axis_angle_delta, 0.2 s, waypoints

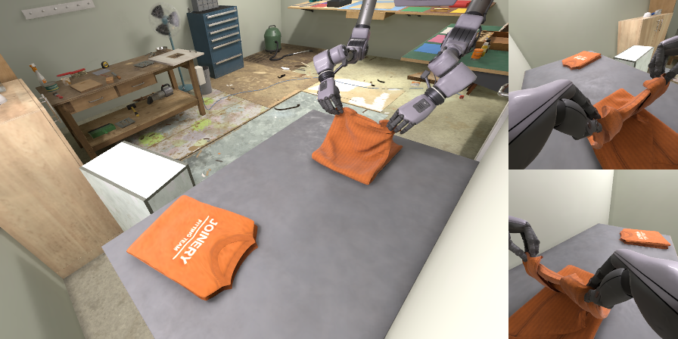R 610 -155 184, -2 56 -83, 100 3 0, 1, tips 15 37 126, 21 53 126, 5 53 127, -11 48 122, -28 48 109. L 655 51 185, -20 -40 -89, -90 44 0, 1, tips 15 -38 125, 21 -54 127, 5 -54 127, -11 -48 122, -28 -48 110. Base. Camera 1584 106 696, -61 -47 -64, -54 84 -10

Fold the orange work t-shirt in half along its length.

right position: -1.4 0.5 -1.8; rotation: -1.00 -0.03 0.01 1.8; gripper: 0.0; thumb: 0.8 5.0 -3.1; index: -0.2 -3.0 -1.6; middle: 0.0 -1.6 -0.9; ring: 0.1 -0.1 0.0; little: 0.0 0.0 0.0
left position: -1.3 0.4 -1.9; rotation: 0.67 -0.75 0.00 1.1; gripper: 0.0; thumb: 0.7 -4.8 -3.0; index: -0.2 2.8 -1.5; middle: 0.0 1.8 -0.9; ring: 0.0 0.1 0.0; little: 0.0 0.0 0.0
base: 0.0 0.0 0.0
